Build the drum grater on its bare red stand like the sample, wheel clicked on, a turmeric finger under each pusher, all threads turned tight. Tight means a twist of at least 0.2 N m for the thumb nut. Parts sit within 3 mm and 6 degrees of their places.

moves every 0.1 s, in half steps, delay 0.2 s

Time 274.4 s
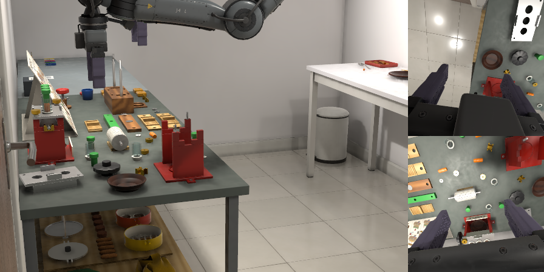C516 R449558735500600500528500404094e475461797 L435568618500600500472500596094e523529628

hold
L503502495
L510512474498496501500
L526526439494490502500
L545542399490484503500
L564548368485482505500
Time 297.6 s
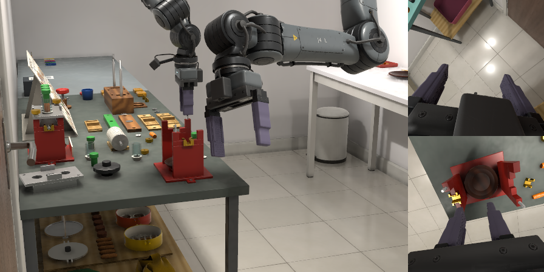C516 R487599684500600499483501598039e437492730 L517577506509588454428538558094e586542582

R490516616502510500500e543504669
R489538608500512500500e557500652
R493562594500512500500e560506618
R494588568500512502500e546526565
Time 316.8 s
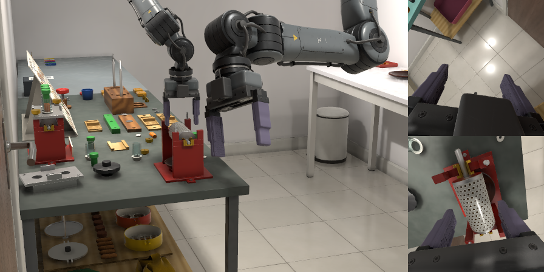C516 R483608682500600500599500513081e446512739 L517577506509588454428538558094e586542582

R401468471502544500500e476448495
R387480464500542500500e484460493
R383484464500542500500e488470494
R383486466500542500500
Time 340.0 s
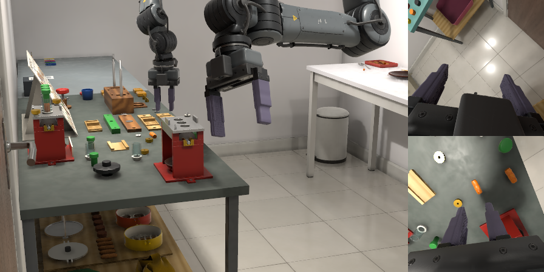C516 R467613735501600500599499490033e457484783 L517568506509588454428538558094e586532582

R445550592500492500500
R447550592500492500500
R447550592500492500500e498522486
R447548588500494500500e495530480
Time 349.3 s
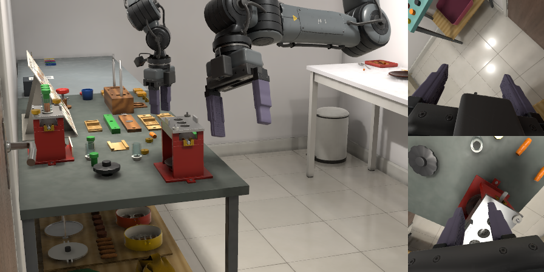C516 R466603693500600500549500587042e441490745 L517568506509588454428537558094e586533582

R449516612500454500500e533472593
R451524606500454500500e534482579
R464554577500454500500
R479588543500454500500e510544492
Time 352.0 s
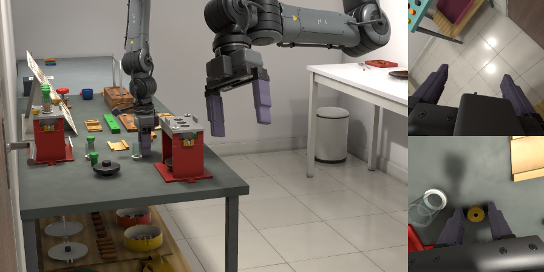C516 R452646726500600500471500596039e451506754 L517568506509588454428538558094e586533582

hold
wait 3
R500480500500488500500
R500458500500474500500e491470528
R498436502500462500500e489454542
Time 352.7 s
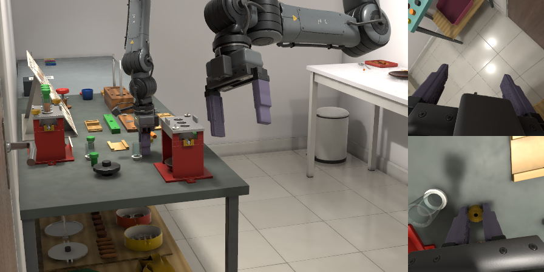C516 R452646726500600500471500596025e451506754 L517568506509588454428538558094e586533582

R500420502500452498500e485440542
R502412496500446498500e489438544
R504414490500446500500e497448544
R509418480500446500500
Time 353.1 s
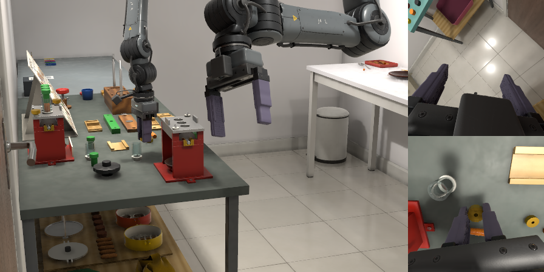C516 R452633726500600500446500584025e449496761 L517568506509588454428538558094e586532582

R515424470500444500500
R517438459500446500500
R519454457502448500500
R523464453502446500500
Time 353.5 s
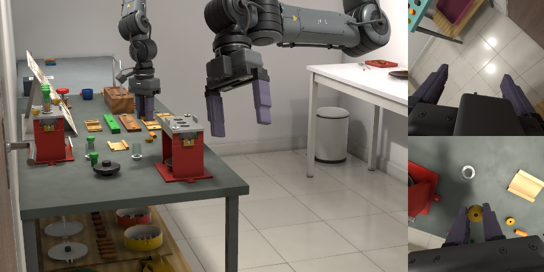C516 R454615722500600499417500555025e448485769 L517568506509588454428538558094e586533582

R524470447500446500500
R528476437500446498500
R532480429500446498500e474504431
R536480423500446500500e473504419
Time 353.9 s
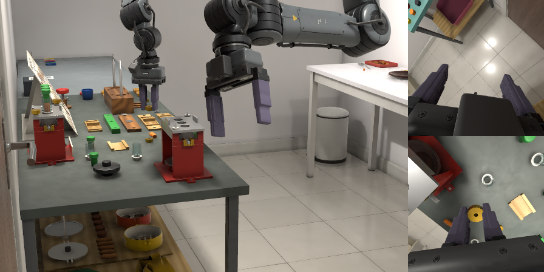C516 R458606712500600500402500518025e444483764 L517568506509588454428538558094e586533582

R538480421500446500500
R537482419500446500500
R535484419500446500500
R534484425500446500500
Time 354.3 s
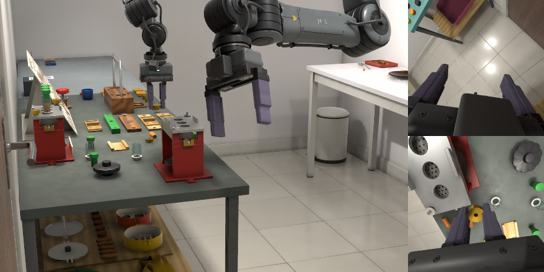C516 R466601695500600500403500476025e439484747 L517568506509588454428538558094e586533582

R532486433500446500500
R526488443500446500500
R520490451500448500500
R521494453500458500500
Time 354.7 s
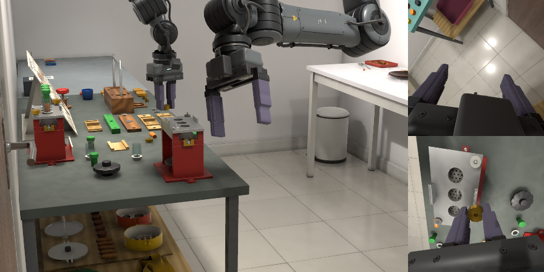C516 R473598679500600500421500439025e437485728 L517568506509588454428538558094e586533582

R524496451500466500500
R521504453500476500500
R517510463500484500500
R509508482500492500500
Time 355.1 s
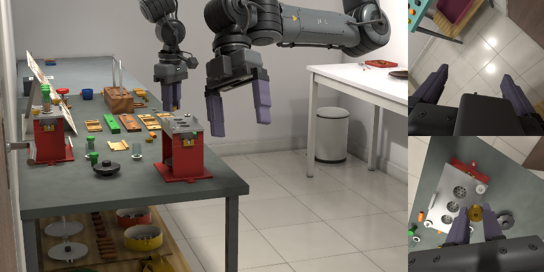C516 R478596668500600500446500416025e438485715 L517568506509588454428538558094e586533582

R504502494
hold
hold
R500502500
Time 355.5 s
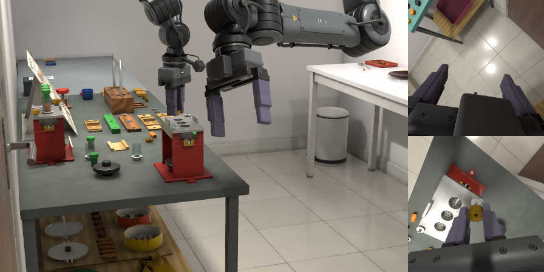C516 R480598663500600500452500412025e440486709 L517568506509588454428538558094e586533582

R498504502
R498508502
R498510502
R500510500
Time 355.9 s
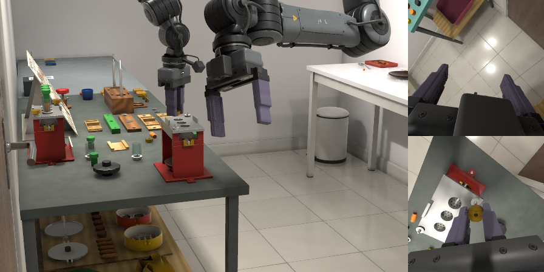C516 R480598663500600500452500412025e440486709 L517568506509588454428538558094e586533582

R500510500
R500512500
R500512500
R500510500
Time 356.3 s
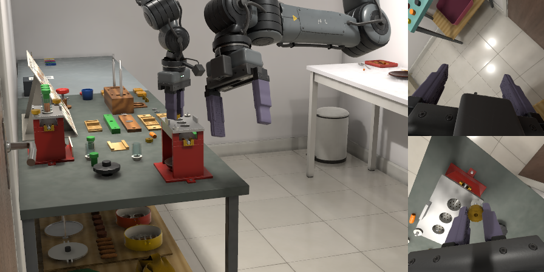C516 R480601663500600500452500412025e441487709 L517568506509588454428538558094e586533582

R500510500
R500512500
R500512500
R500510500
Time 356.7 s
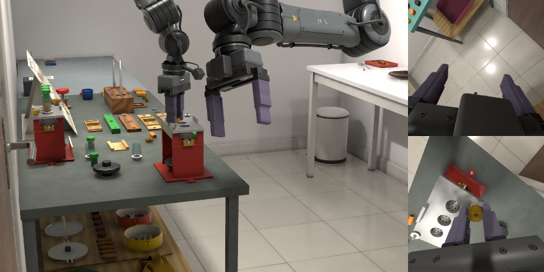C516 R480603663500600500452500412025e441489709 L517568506509588454428538558094e586533582

R500510500
R500508500
hold
hold
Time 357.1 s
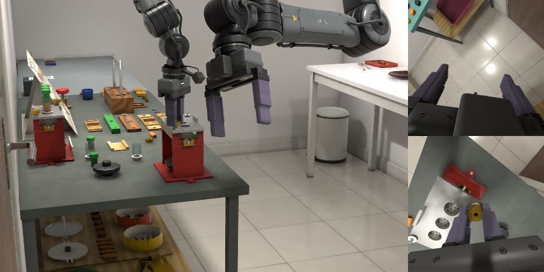C516 R480606663500600500452500412025e442490708 L517568506509588454428538558094e586533582

R500500500500544500500e500508510
R500500500500590500500
R500500500500606500500
R500500498500606500500
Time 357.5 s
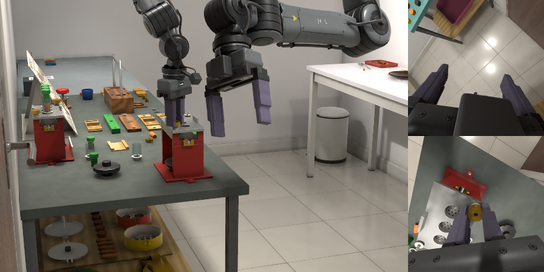C516 R480606663500600500433500426024e442491709 L517568506509588454428538558094e586533582

R500500498500608500500
R500500498498608500500
R498500498498608500500
R498500498500608500500
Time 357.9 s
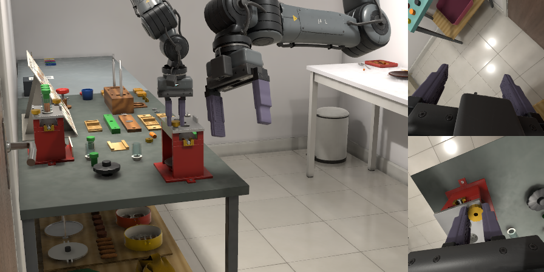C516 R480606664500600500400500497024e444498716 L517568506509588454428538558094e586533582

R498500498500608500500
R496500498500608500500e513522520
R496500498500608500500
R496500498500608500500
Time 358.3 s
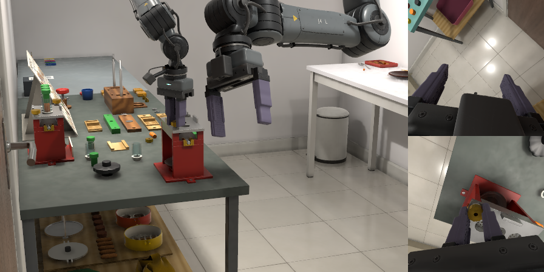C516 R481606663500600500437500578024e447506722 L517568506509588454428538558094e586533582

R496500500500608502500
R494500500500608502500
R494500500500608500500
R494500500500608500500
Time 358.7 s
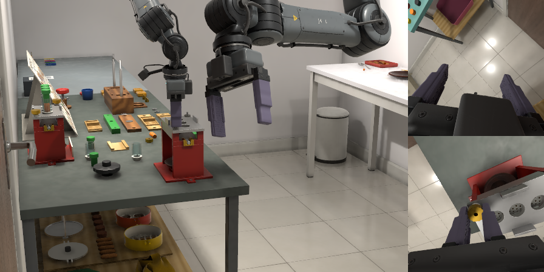C516 R481606663500600500503500600024e450510726 L517568506509588454428538558094e586532582

R494500502502608500500e516518511
R494500502502608500500
R496500502502608500500
R496500504502608500500e510512506
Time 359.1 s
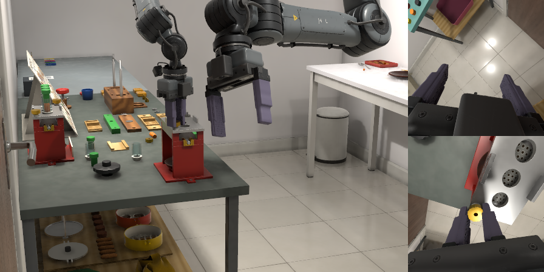C516 R481606663501600500575500566024e454515729 L517567506509588454428538558094e586532582

R496500504502608500500e502504502
R496500504502608500500e500500500
R498500504502608500500e500502500
R498500504502606500500e500500500
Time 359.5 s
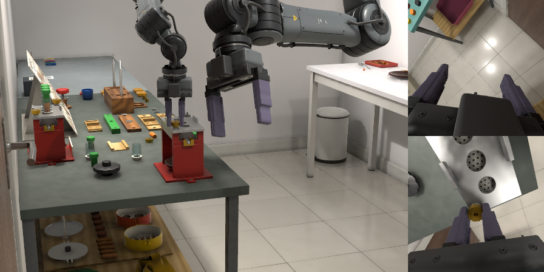C516 R480606663500600500600500490024e457518731 L517568506509588454428538558094e586532582

R498500504500606500500e502500502
R500500504500600500500
R500500504502562500500
R500500502500522500500
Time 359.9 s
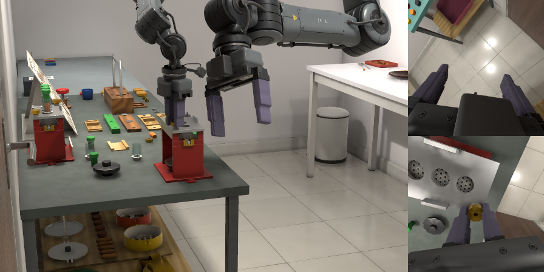C516 R480606663500600500562500422024e457518731 L517567506509588454428538558094e586532582

hold
hold
R500500502502500500510
hold
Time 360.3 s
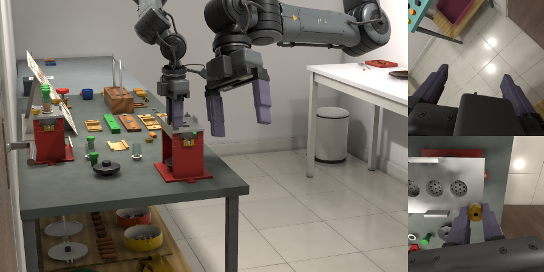C516 R480606663500600500546500411024e459520732 L517568506509588454428538558094e586532582

R500500502500498500500
hold
hold
hold
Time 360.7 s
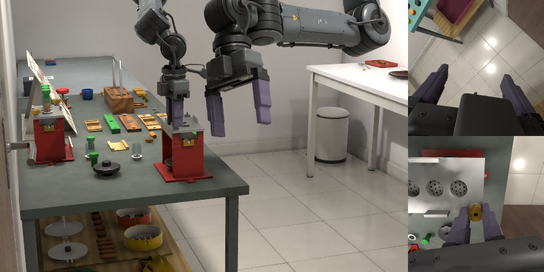C516 R480606663500600500547500412035e459520732 L517568506509588454428538558094e586532582

R502500500500492500500
R502500500500454500500
R500500500500414500500e480480489
R500500500500396500500
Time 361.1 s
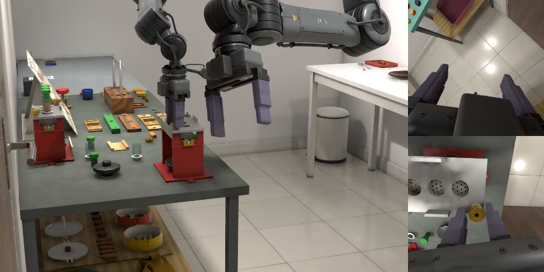C516 R480606663500600500553500415034e459520732 L517568506509588454428538558094e586532582

R500500500500392500500
R502500500500392498500
R500500500500392500500e477474483
R498500500500392500500
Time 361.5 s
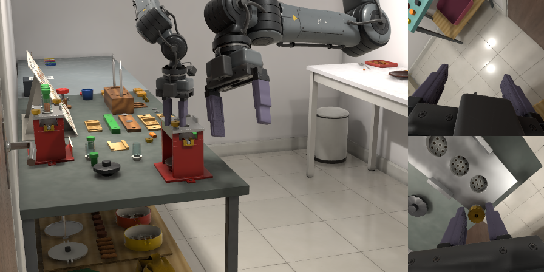C516 R480606663500600500597500477034e454515729 L517568506509588454428538558094e586532582

R500500500500392500500
R500500500500392500500
R502500500500392500500
R500498500500392500500e483472477
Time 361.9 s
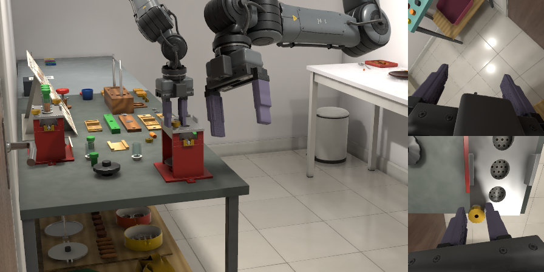C516 R480606663500600500577500563034e449509725 L517568506509588454428538558094e586533582

R500498500500392500500
R500500500500392500500
R500500502500392500500
R500500500500392500500e485468474
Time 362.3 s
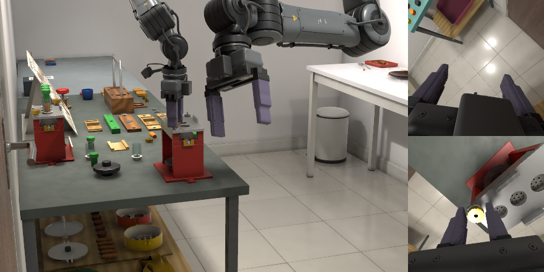C516 R480606663500600500517500599034e447504721 L517568506509588454428538558094e586532582

R500500500500392500500
R500500498500392500500
R500500500500392500500
R498498500500392500500e491466470
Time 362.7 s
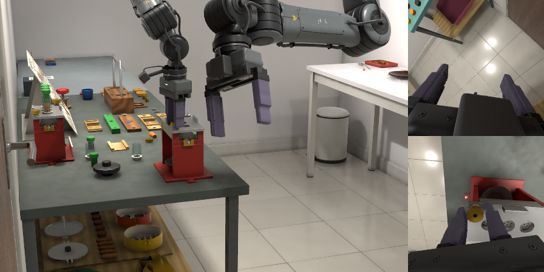C516 R480606663500600500439500580034e444498716 L517568506509588454428538558094e586532582

R498498500500392500500
R500500500500392500500
R500502500500392500500e498484484
R500500500500394498500e498496498
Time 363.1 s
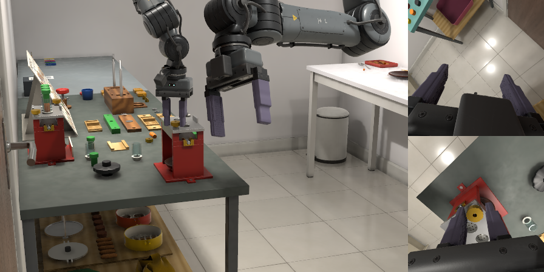C516 R480606663500600500400500510034e442491709 L517567506509588454428538558094e586532582

R500500500500394500500e498498500
R500500500500392500500e500500500
R500500500500398500500e500498498
R500500500500438500500
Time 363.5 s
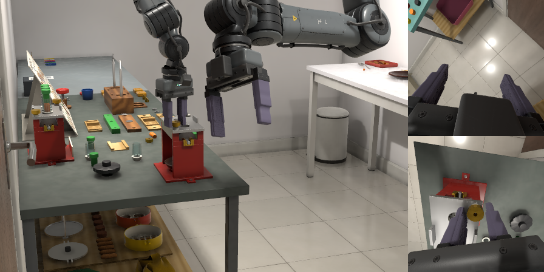C516 R480606663500600500424500435034e442489707 L517568506509588454428538558094e586533582

R500500500500478500500
hold
R500500500500500500466
hold
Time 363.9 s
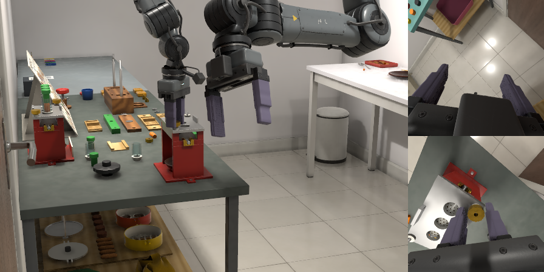C516 R480606663500600500455500411034e442489706 L517568506509588454428538558094e586533582

hold
hold
hold
hold
hold
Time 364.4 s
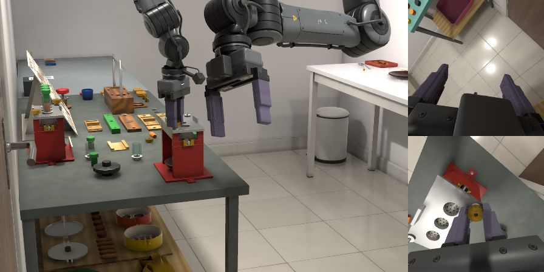C516 R480606663500600500455500411026e442489706 L517568506509588454428538558094e586533582

hold
R500500500500546500500
R500500500500592500500
R500500500500608500500
R500500500500608500500
R500500500500608500500
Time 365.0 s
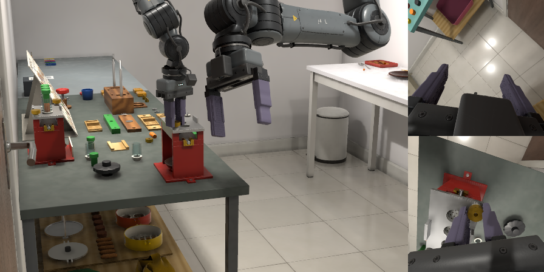C516 R480606663500600500421500439026e442492710 L517568506509588454428538558094e586533582

R500500500500608500500
R498500500500608500500
R498500498500608500500
R498500500500608500500
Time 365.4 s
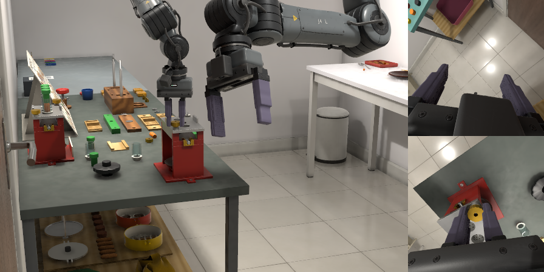C516 R480606664500600500401500516026e444499717 L517568506509588454428538558094e586533582

R498500500500608500500
R496500500500608500500
R496500500500608500500
R496500500500608500500
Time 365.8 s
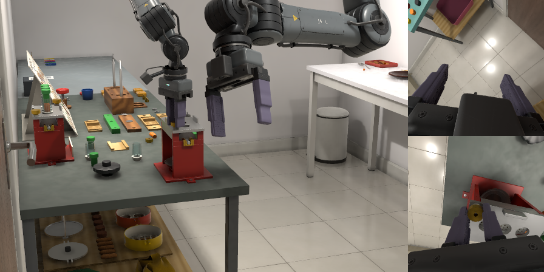C516 R481606663500600500444500583026e447506722 L517568506509588454428538558094e586533582

R496500500500608500500e514520516
R496500500500610502500
R496500502500610502500
R496500502500608500500
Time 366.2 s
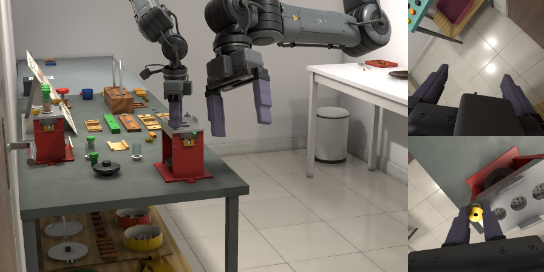C516 R481606663501600500522500598025e451511726 L517567506509588454428538558094e586533582

R496500502500608500500
R496500502502608500500
R496500504502608500500e518518509
R496500504500608500500e504504504
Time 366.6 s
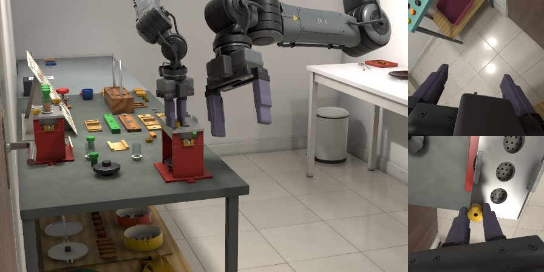C516 R480606663500600499586500550025e455516730 L517567506509588454428538558094e586533582

R498500504500608500500e498498500
R498500504502608500500e498498498
R498500504502608500500
R498500504500608500500e514514508
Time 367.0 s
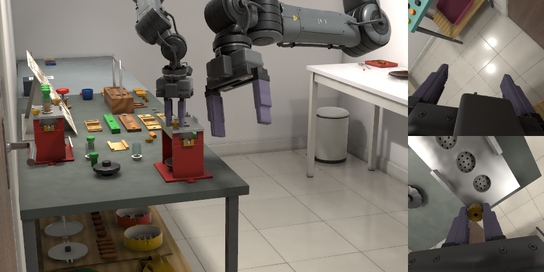C516 R480606663500600499596500471025e457518731 L517567506509588454428538558094e586533582

R500500504500600500510
R500500502500562500509
R500500502500522500500
hold
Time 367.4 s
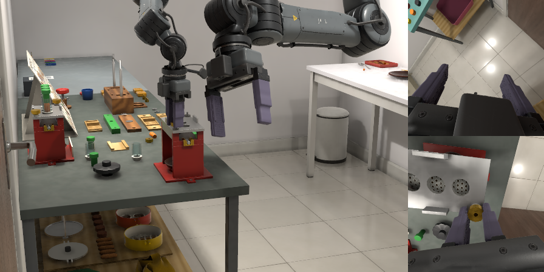C516 R480606663500600500550500414025e460521732 L517568506509588454428538558094e586533582

hold
hold
R502500500500492498500
R500500500500454500500
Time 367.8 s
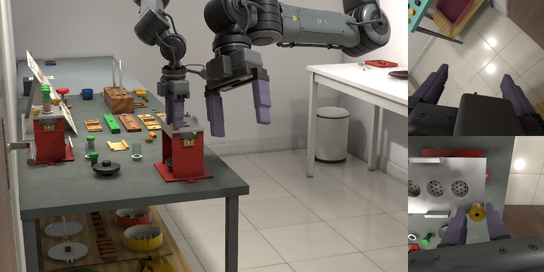C516 R480607663500600500547500412034e460522733 L517568506509588454428538558094e586533582

R500500500500414500500
R502498498500396500500
R500498498500392500500
R500500500500392500500e476474485
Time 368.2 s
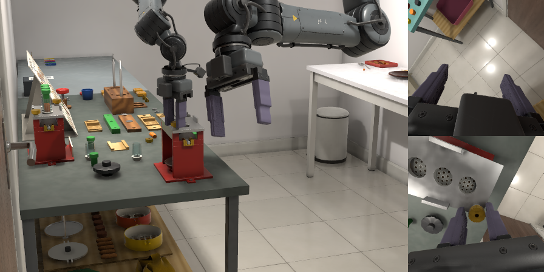C516 R480607663500600500580500439034e459520732 L517568506509588454428538558094e586533582

R500500500500392500500
R500500502500392500500
R502500500500392500500
R500500500500392500500
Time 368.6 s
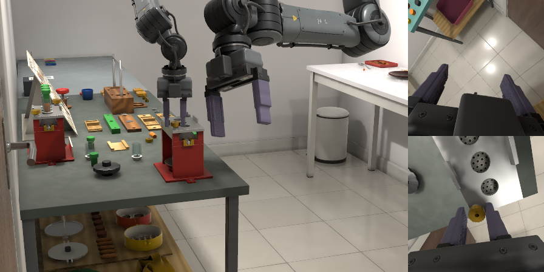C516 R480606663500600500599500517034e454515729 L517568506509588454428538558094e586533582

R500500500500392500500e479472481
R500500500500392500500
R500498500500392500500
R500498500500392500500
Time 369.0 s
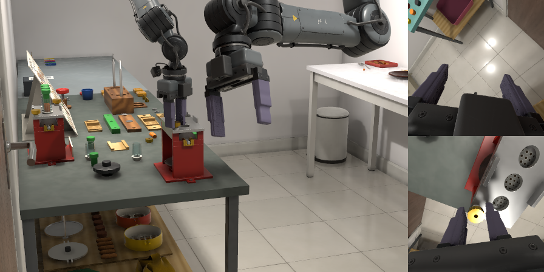C516 R480607663500600500555500583034e450510725 L517568506509588454428538558094e586533582

R500500500500392500500
R500500500500392500500e485470474
R500500500500392500500
R500500500500392500500
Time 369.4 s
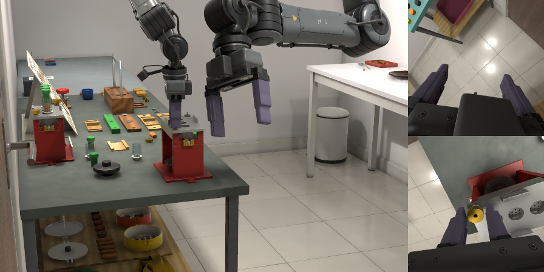C516 R480607663500600500477500597034e446504721 L517568506509588454428538558094e586533582

R500500502500392500500
R500500500500392500500
R498500500500392500500e491466466
R500500500500390500500
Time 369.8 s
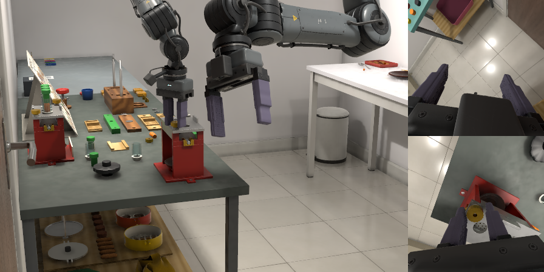C516 R480606664500600500413500549034e444498716 L517568506509588454428538558094e586532582

R500498500500392500500
R500500500500392500500e497478478
R500500498500392500500e500492490
R500500500500392500500e500498498
